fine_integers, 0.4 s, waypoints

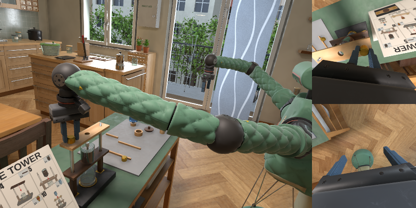R 658 -186 261, 0 0 -100, 0 -100 0, 110. L 784 893 279, 0 0 -100, 36 93 0, 27. Base. Camera 244 1307 660, 45 -82 -35, -86 -51 10
65770,-18560,26077,31393,-9,-39,11000,78353,89294,27870,-5725,-30876,53,2736,0,0,0

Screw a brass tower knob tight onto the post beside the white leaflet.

65761,-18575,26091,31403,-10,-43,11000,78406,89242,27815,-18386,-25465,31,1523,-7,4,0
